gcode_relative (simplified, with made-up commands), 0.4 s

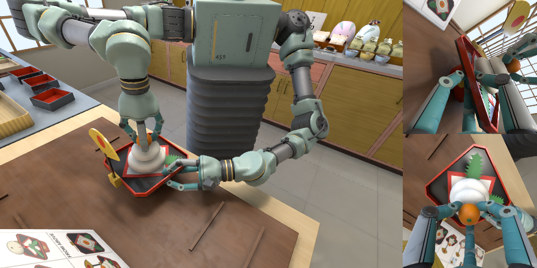R 405 -283 158, 2 0 -100, 34 94 1, 32, tips 0 -24 146, 20 11 145, -21 13 146. L 457 -227 75, -5 -99 -12, -1 -12 99, 0, tips 0 11 144, 6 -4 148, -3 -5 145. Base. Camera 816 -183 515, -77 10 -63, 8 100 5

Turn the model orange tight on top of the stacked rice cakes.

T1 G91 G1 X-0.1 Y0.3 Z-5.3 A0.0 B0.0 C0.0 S17.1
T1 M100 (thumb) 0.0 3.0 -2.4
T1 M100 (index) -5.0 -2.4 -4.6
T1 M100 (middle) 5.4 -2.1 -4.9
T2 G91 G1 X0.0 Y0.0 Z0.0 A0.0 B0.0 C0.0 S39.0
